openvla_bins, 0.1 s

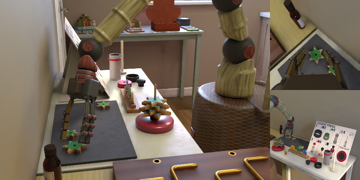R -189 141 959, -17 98 -14, -86 -7 51, 72. Camera 512, 0 -94 -34

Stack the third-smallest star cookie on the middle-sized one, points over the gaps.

127 134 131 128 128 128 138
